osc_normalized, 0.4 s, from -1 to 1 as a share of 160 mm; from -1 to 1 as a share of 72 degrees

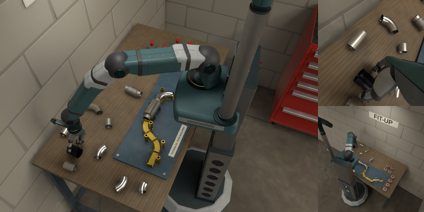R 599 290 900, 13 59 -80, -17 -78 -60, 38, tips 15 11 125, 16 83 125, 6 44 74. Base. Camera 14 849 2162, 16 -58 -80, -96 -27 0

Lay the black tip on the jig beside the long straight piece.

[0.003, 0.021, -0.086, 0.000, 0.002, 0.000, 0.21, 0.000, 0.000, 0.000, 0.000, 0.000, 0.000, 0.000, 0.000, 0.000, 0.000, 0.000, 0.000]
